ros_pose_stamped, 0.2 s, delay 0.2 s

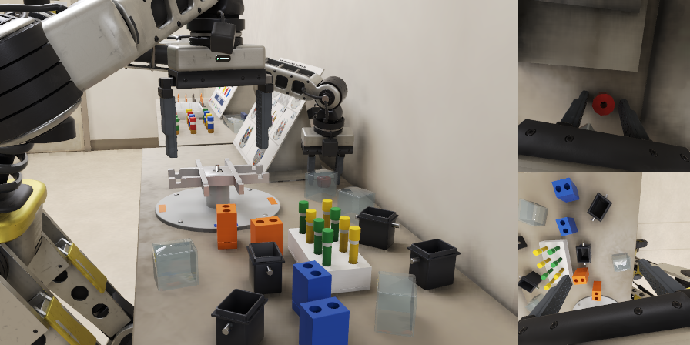R 300 -320 220, 0 0 -100, -98 -20 0, 110. L 599 141 18, 2 19 -98, 99 -14 0, 50. Base. Camera 225 -960 367, 19 94 -28, 98 -20 0
right_pose: {position: {x: 0.3004, y: -0.3198, z: 0.2201}, orientation: {x: -0.774, y: 0.633, z: 0.001, w: 0.000}}
right_gripper: {position: 0.1100}
left_pose: {position: {x: 0.5993, y: 0.1406, z: 0.0178}, orientation: {x: -0.750, y: -0.654, z: -0.073, w: 0.065}}
left_gripper: {position: 0.0498}
base: {forward: 0.0000, left: 0.0000, turn_left: 0.000}

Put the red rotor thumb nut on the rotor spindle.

right_pose: {position: {x: 0.3003, y: -0.3198, z: 0.2201}, orientation: {x: -0.775, y: 0.632, z: 0.002, w: 0.001}}
left_pose: {position: {x: 0.5993, y: 0.1404, z: 0.0193}, orientation: {x: -0.747, y: -0.657, z: -0.073, w: 0.065}}
left_gripper: {position: 0.0208}
base: {forward: -0.0001, left: 0.0000, turn_left: 0.000}
